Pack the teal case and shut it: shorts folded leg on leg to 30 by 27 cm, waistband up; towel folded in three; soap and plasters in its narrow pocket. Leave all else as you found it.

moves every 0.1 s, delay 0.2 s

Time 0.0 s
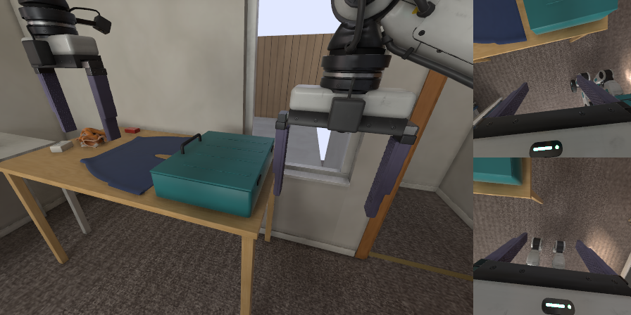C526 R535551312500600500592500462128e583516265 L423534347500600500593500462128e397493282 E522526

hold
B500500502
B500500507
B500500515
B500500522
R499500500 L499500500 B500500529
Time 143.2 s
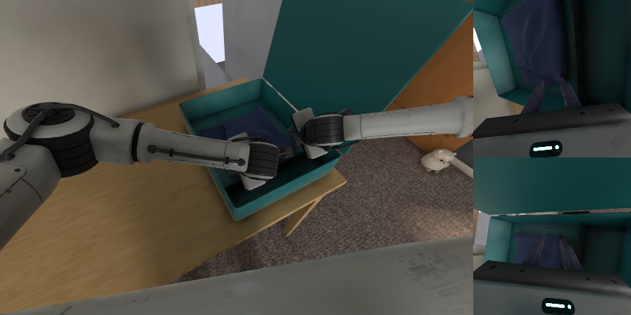C555 R550625362503578563538557428040e610539294 L498625335481582554537557427040e439550293 E491554

R500466492499499499500 L502464493500498500500
R499484497497496497500e502487498 L500484497498495497500
R497496500495493495500e495489504 L499498501497493495500
R496498501494491494500 L496501502496490493500
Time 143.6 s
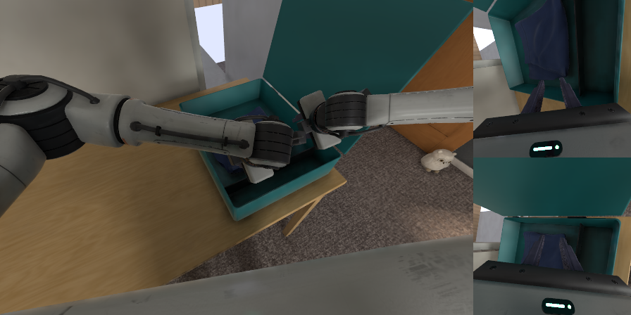C555 R550609358502578562540557428040e615532291 L499609331481582554539557427040e439541295 E491554

R494497500493490493500 L495499501496489492500
R493497500493489493500 L494498501496489492500
R492496500493489493500 L493498500495489491500
R492495500493489493500 L492497500495489491500
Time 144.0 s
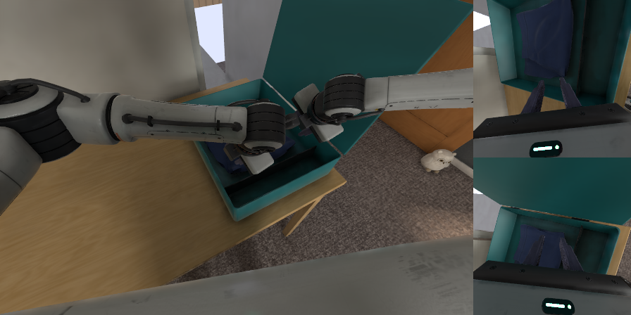C555 R548608357502584555555545430040e612528292 L498609332482587546556547431040e436543295 E491554

R490493500493489493500 L491495499496489492500
R489492500494489493500 L491495498496489492500
R488492500494489493500 L490495498495489492500
R487491500493489493500 L488494498495489492500
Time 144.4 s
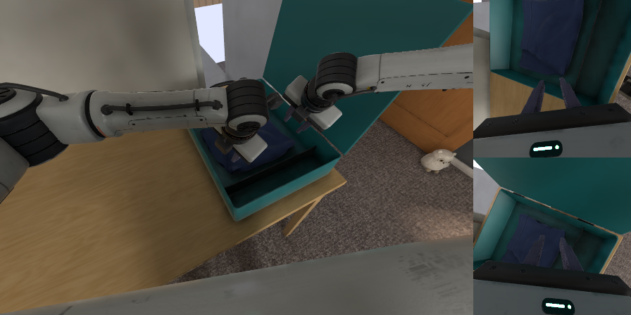C555 R544606358502589546571531436040e608524296 L494608331487592537572534440040e430544294 E491554

R487491500493489493500 L487493498496489492500
R487491500493490492500 L487493498496489491500
R486490500493490492500 L487492497495489491500
R485490500493489493500 L486492497495489492500
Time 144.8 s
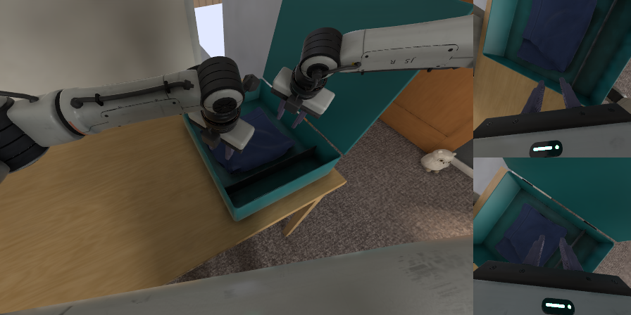C555 R538602358505593537583516447040e601520300 L489605331494596529585520451040e422546292 E491554

R485489500494488494503 L486492497496489492500
R485489500495488495500 L486491497496489492500
R483488500496488497509 L483490496496488494507
R480486501497486499500e487492503 L478490495498486497500e482495493
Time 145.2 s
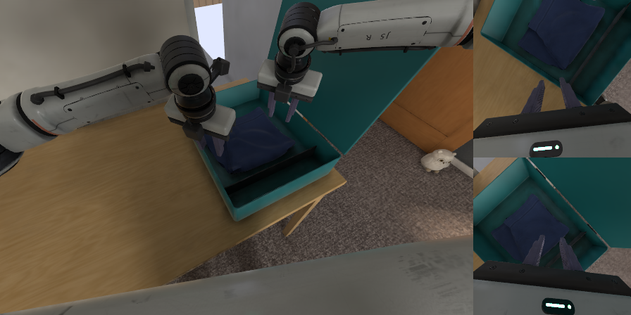C555 R532597357510595529592502462040e591517304 L483601329503598522594505466040e413547289 E491554

R478485501497486500515 L474488494500485499514
R475484501497486500500 L469485492500486500500
R473482501498485500521 L464483490499486500506
R472481500498485501500 L460481489499485500500
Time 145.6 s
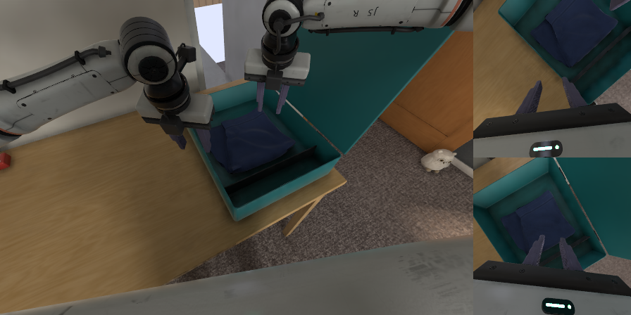C555 R522591358506597525598499482040e585514306 L472596327503598520599500487054e404546285 E491554

R470480500498486501509 L457480487500485501507e472487481
R469479500497486500500 L455480486500486501500e468478476
R473481500498488500500 L461482488499488500503e474480478
R481487500499491500500 L472487491499491500500
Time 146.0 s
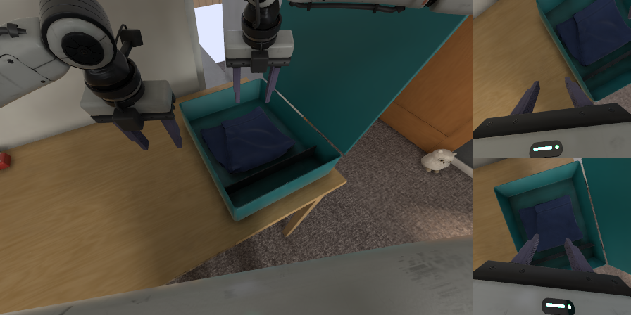C555 R509582358500597522600499505068e577511308 L454587321498598521600500509067e392542277 E491554

R490493501499495500500 L484493495499495501500
R496497501 L494497499
R499500500500500501503 L499499500500499500500
hold
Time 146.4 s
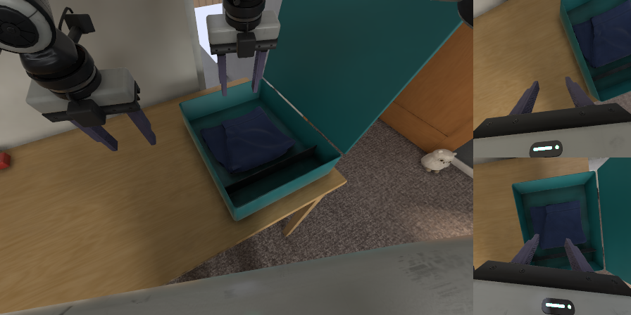C555 R502576358497598520599499516068e570510309 L443582318496598520598500521070e383536269 E491554

R500500500500500500500
R500500500
hold
hold
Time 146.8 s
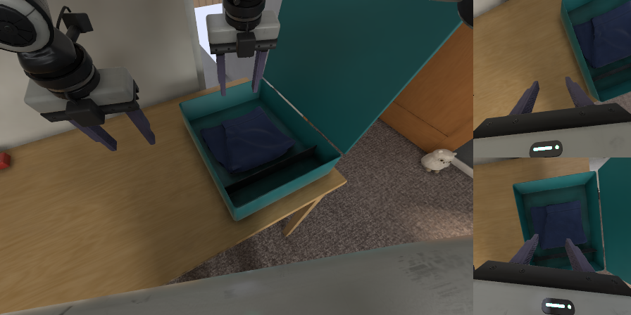C555 R502576358497598520599500516071e570510309 L443581318496598520598500521070e383536269 E491554

hold
hold
R500501500
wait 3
B500500503
B500500512
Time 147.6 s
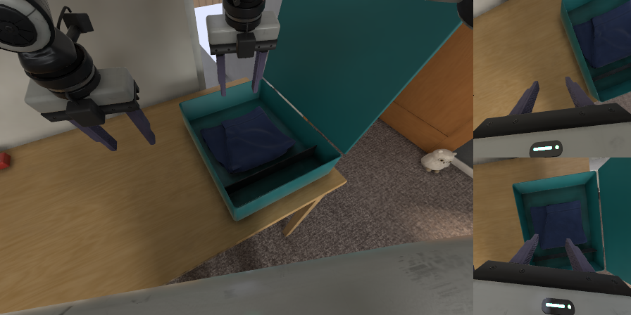C555 R502577358497598520599500516071e570510309 L443582318496598520598500521070e383536269 E491554

B500500525
B500500538
R498500500 L498500500 B500500549
B500500559
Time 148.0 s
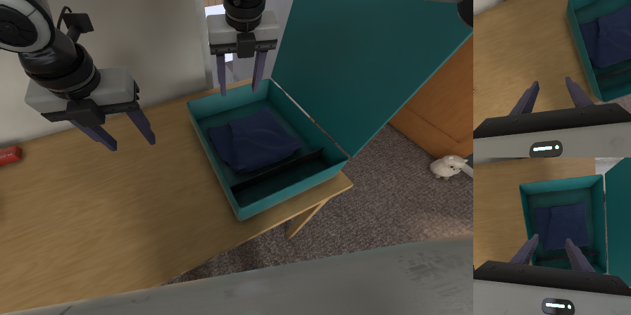C555 R502577358497598520599500516071e571510307 L443582318496598520598500521070e384536271 E491554

B500500566
L500500499 B500500570
R499500500 B500500573
B500500573
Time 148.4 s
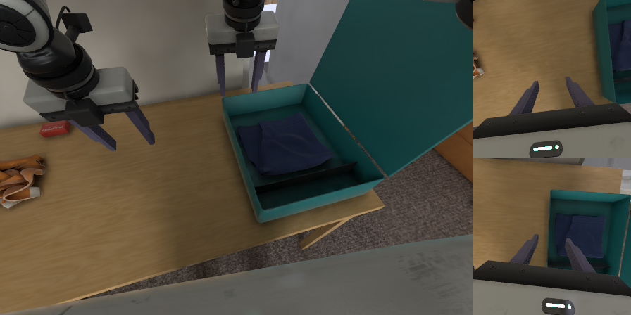C555 R502577358497598520599500516071e572510307 L443582318496598520598500521070e384536272 E491554

B500500571
B500500566
L500500500 B500500559
R501500500 B500500550
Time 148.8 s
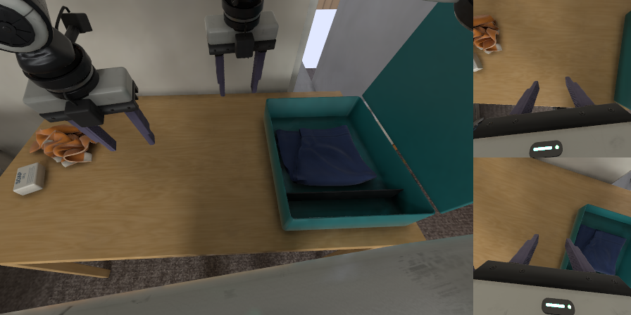C555 R501577358497598520599500516071e572510307 L443582318496598520598500521070e384536272 E491554

B500500539
B500500527
R501499500 L501500501 B500500515
R502500500 L502500501
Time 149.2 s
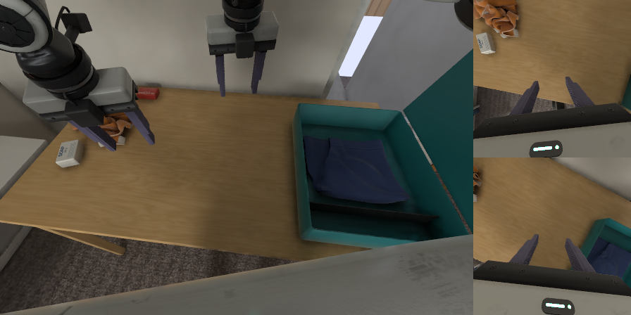C555 R502577358497598520599499516071e570510308 L443582318496598520598500521070e383536270 E491554

R502500500
hold
hold
hold
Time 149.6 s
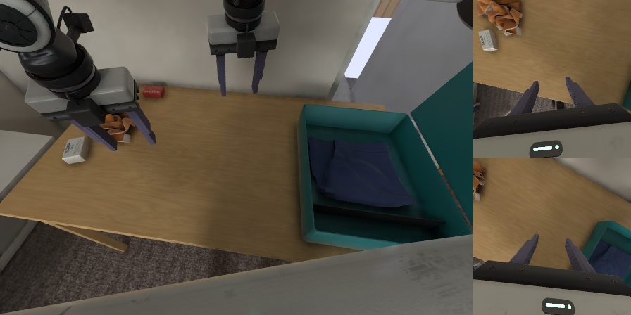C555 R502577358497598520599500516071e570510309 L443582318496598520598500521070e383536269 E491554

E508496
E532487
E564475
E593465
E606460
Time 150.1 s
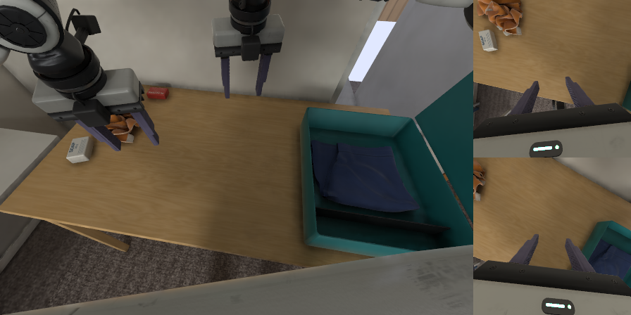C554 R507577358498598520599500512071e573510305 L447582320497598520598500517070e385536274 E494553

E599462
E572472
hold
hold
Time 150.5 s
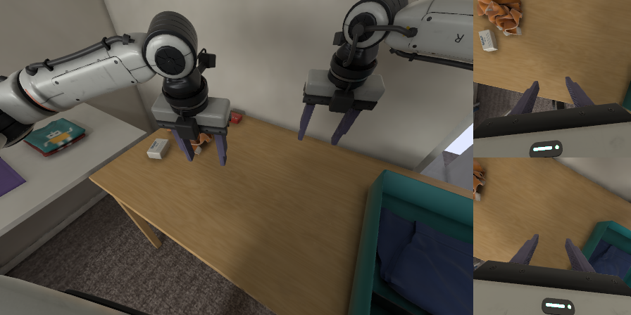C545 R558580341506598519596500471071e597514267 L488585332505598519597500476070e412540315 E518544

hold
hold
hold
hold
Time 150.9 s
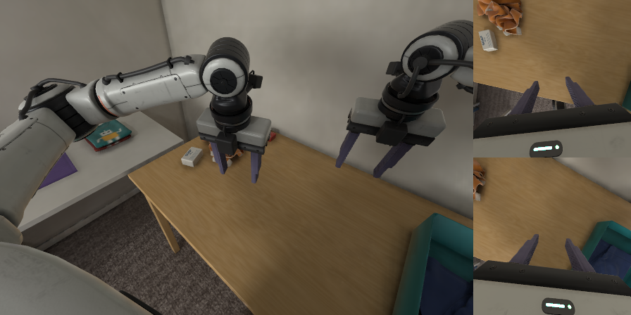C541 R573581332509598518591500458071e601515252 L502586332508598519593500463070e425541326 E526541

hold
L499505510501500500503
L497510522502499499508
L496514532503499499500
L495517538503499499505
L495518539504499499500
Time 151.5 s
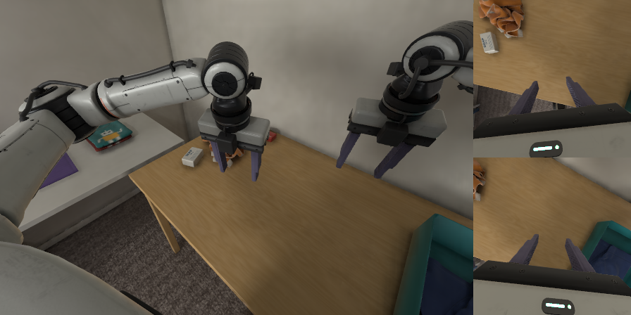C541 R573581332509598518591500458071e601515252 L502588337508598520593500463078e424542325 E526541

L495518540504499498505
L495518541504498498500
L495518540504498499505
L496518540505499499500
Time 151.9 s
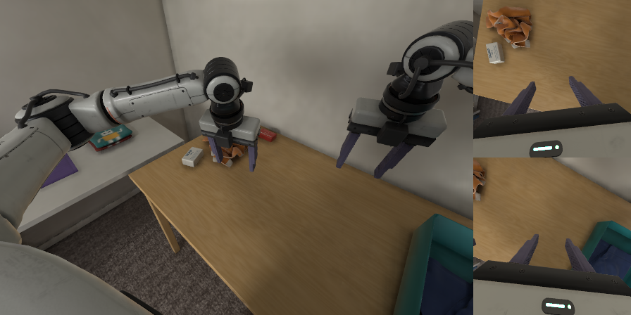C541 R573581332509598518591500458071e601515252 L500596354510596524593500464088e421545324 E526541

L496518540505499498505e501503500
L496517540504499498500
L496516540504499499505
L496518540505499499500
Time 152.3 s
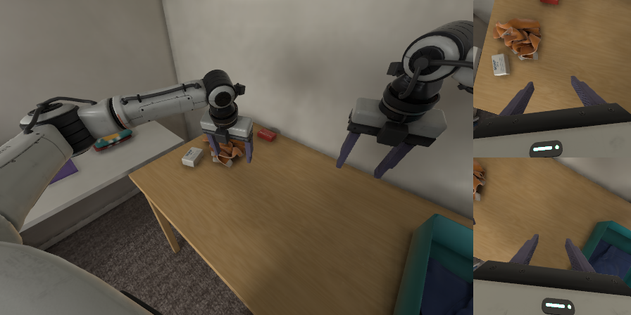C541 R573581332509598518591500458071e601515252 L498605372511595530594500466098e421548324 E526541

L496518540505498498505
L496517540504498498500
L496516538504499498500
L497513530504499499500
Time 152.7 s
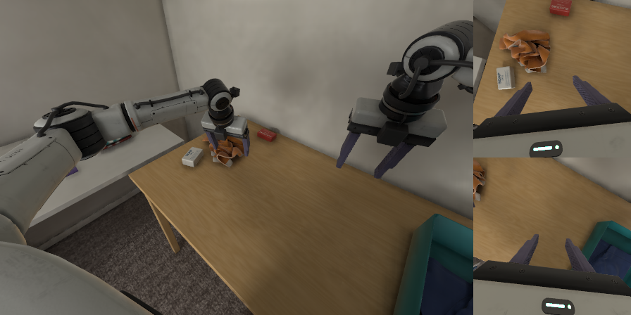C541 R573581332509598518591500458071e601515252 L495612389512593535595500468108e425551324 E526541

L499508520
L501503509
L500501502501500499503
L500500500
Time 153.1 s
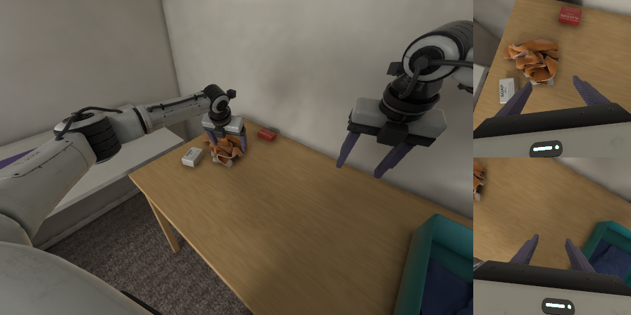C541 R573581332509598518591500458071e601515252 L494618403512591539595500470108e431554325 E526541

hold
hold
hold
hold
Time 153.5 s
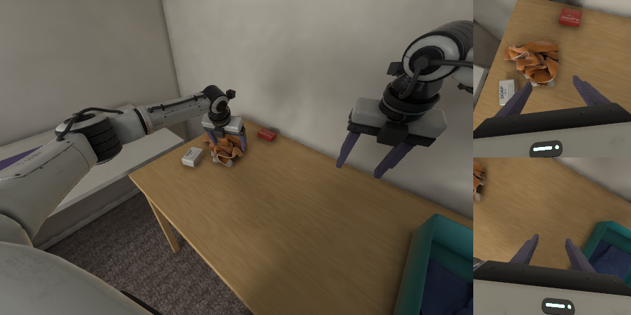C541 R573581332509598518591500458071e601515252 L494618403513591540595500470109e430554325 E526541

hold
L500507502500502501494
L499514503500505502500
L498521504499507503500
L497523506499507503500
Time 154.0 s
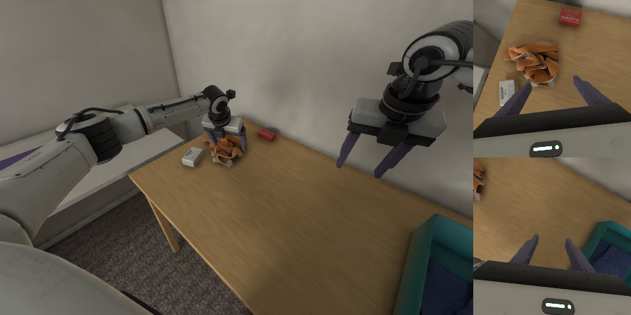C541 R573581332509598518591500458071e601515252 L494619404513591540595500469111e431554325 E526541

L497525506499508503500
L497525506500508503494
L498519505500506503500
L499512503500504502494
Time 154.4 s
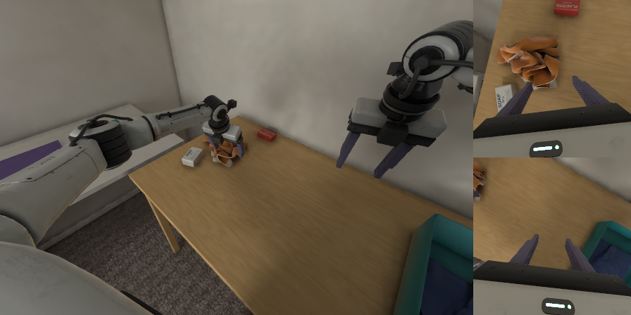C541 R573581332509598518591500458071e601515252 L493630406513592537591504458105e435558325 E526541

L499505501
L499501500500500500494
hold
L500500500500500500494
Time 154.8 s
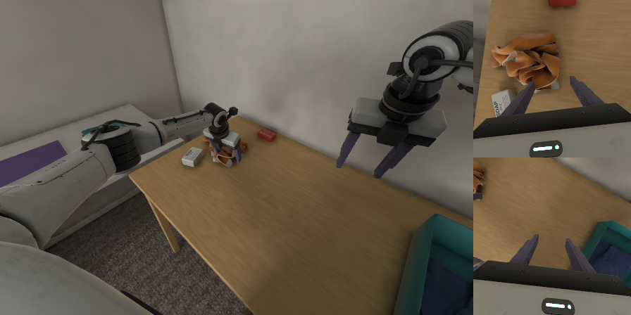C541 R573581332509598518591500458071e601515252 L492636407513593536587506452093e438560324 E526541

L500500500
L500500500500500500494
hold
L500500500500500500494
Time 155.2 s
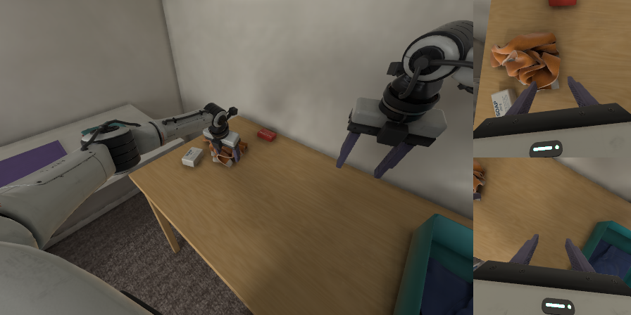C541 R573581332509598518591500458071e601515252 L492636407513593536587506452081e438560324 E526541

hold
L500500500500500500494
hold
L500500500500500500494
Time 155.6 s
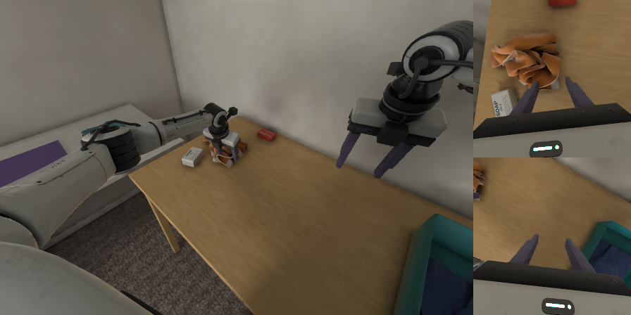C541 R573581332509598518591500458071e601515252 L492636407513593536587506452069e438560324 E526541

hold
L500500500501500500500
L497500497503501499500e485498499
L494500493505502497500
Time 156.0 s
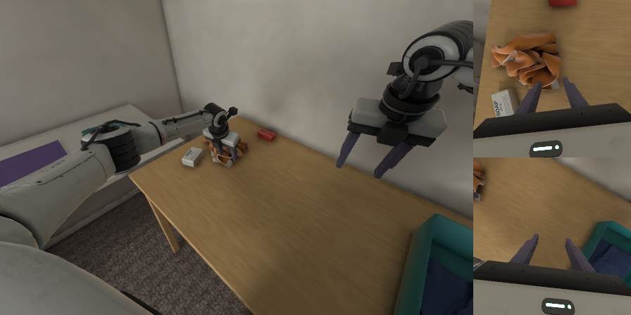C541 R573581332509598518591500458071e601515252 L492636407513593536587506452057e438560324 E526541

L492500490507503495500
L492501489509503494500
L494502492510503493500
L497503494509504493500
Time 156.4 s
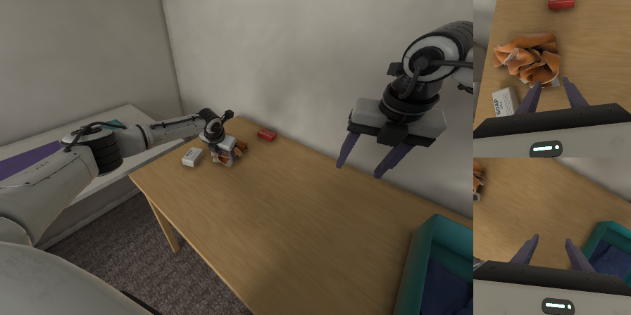C541 R573582332509598518591500458071e601515252 L490636405518589542586507450057e427561323 E526541

L499503497509504493500
L500503499509504493500
L501505500507503495500
L502507502
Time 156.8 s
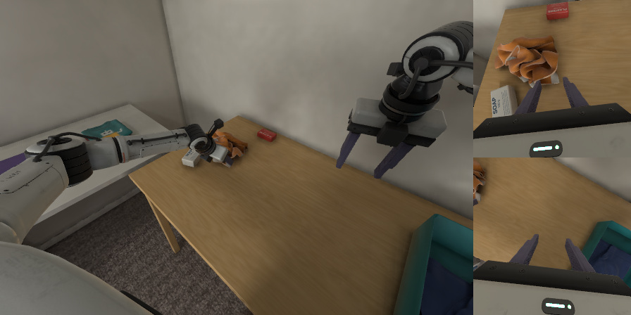C541 R573582332509598518591500458071e601515252 L488637402529579553584505447057e415563318 E526541

L505510507501501499500
L507512510
L506510508
L504506506
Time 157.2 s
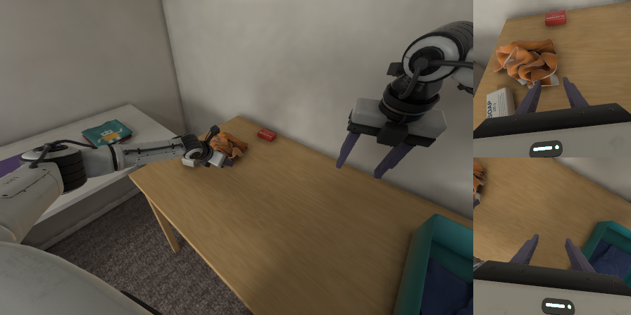C541 R573582332509598518591500458071e601515252 L489640403534574557583505444057e414566316 E526541

L502503503
L501501501
hold
hold
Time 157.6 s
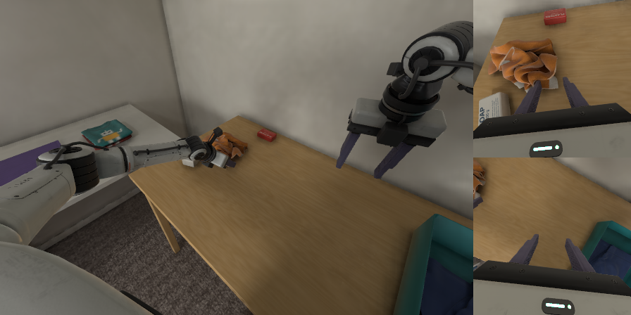C541 R573582332509598518591500458071e601515252 L491643406535574557583505444057e418567317 E526541

L501502502
L502505503
L502505503
L502505502
L501503502
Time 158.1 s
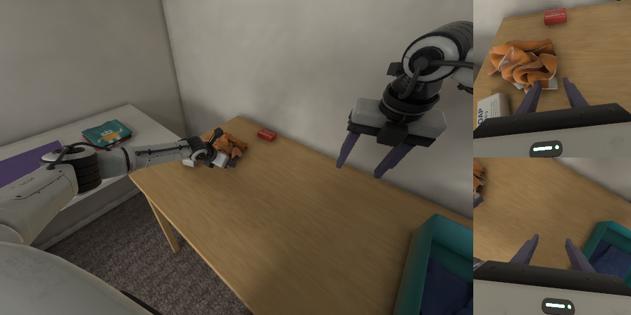C541 R573581332509598518591500458071e601515252 L491644407535574557583505444057e419568317 E526541

hold
hold
hold
L500502500
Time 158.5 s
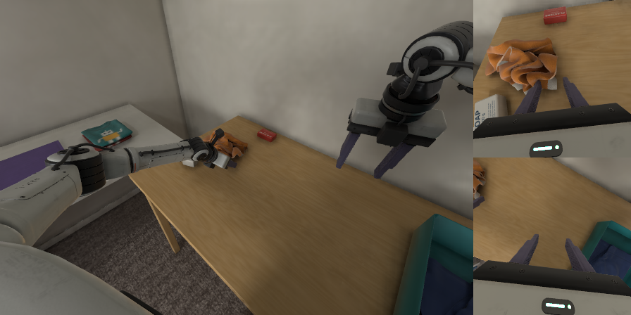C541 R573581332509598518591500458071e601515252 L492645408535574558583505444057e421569318 E526541

L500503500
hold
hold
L500503500
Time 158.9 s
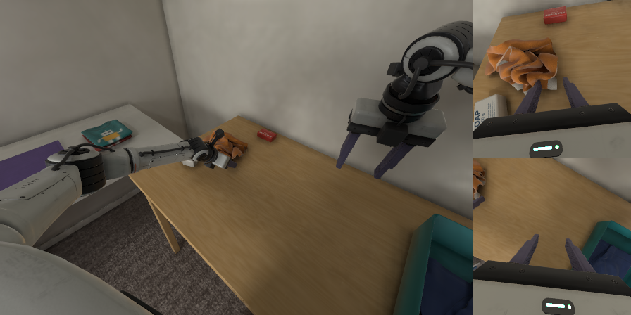C541 R573581332509598518591500458071e601515253 L492645408534574558583505444057e421569318 E526541

L500504500
hold
hold
L500504500
L500505499
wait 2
L500504500499500500494
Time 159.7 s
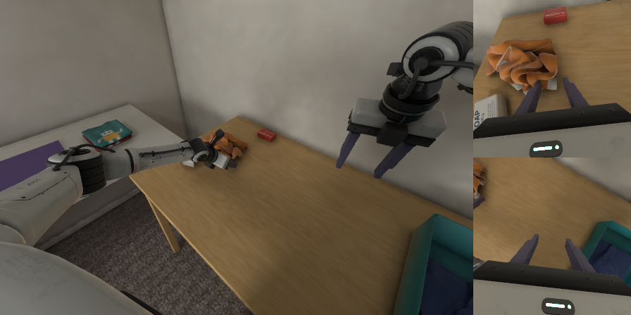C541 R573581332509598518591500458071e601515253 L492645408534574558583505444057e421569318 E526541

L499503500
hold
L500503500499500500494
L499503500
L499503500499500500494
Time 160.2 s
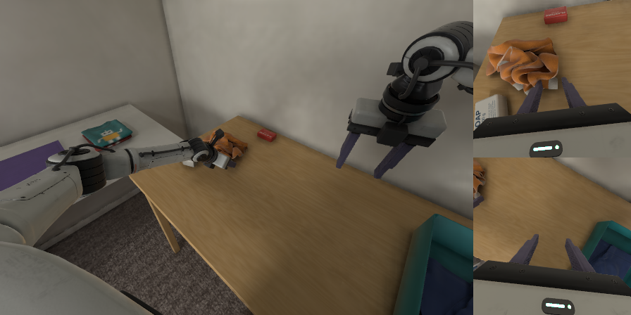C541 R573581332509598518591500458071e601515252 L492645408534574558583506444046e421569318 E526541

hold
L499503500499500499494
hold
L499504500499500500494
